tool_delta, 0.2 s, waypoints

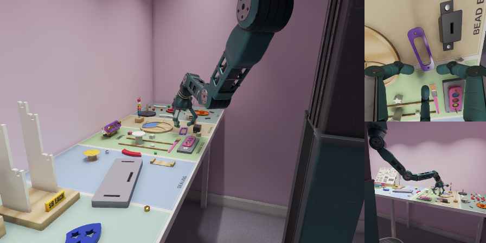R 7 385 1165, 0 100 0, 55 0 -83, 51, tips 0 -34 138, 29 17 139, -29 17 138. Base. Camera 428, 1 30 95, 100 -3 0

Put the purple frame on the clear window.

R502499516501500500501t500500499i500500500m500500500
